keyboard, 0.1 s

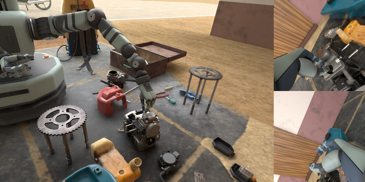R -346 223 528, 96 -29 0, 11 36 -92, 34, tips 13 16 105, 19 63 105, 6 62 105, -9 34 55. L 69 452 614, 1 100 -1, -57 1 82, 2, tips 17 -29 105, 15 -48 106, 6 -38 53, -8 -36 47. Camera 646, 3 51 86, 100 -6 0

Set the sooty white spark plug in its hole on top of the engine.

R> x1 L> q11 z4 thumb 0 3 0 index 0 -3 -1
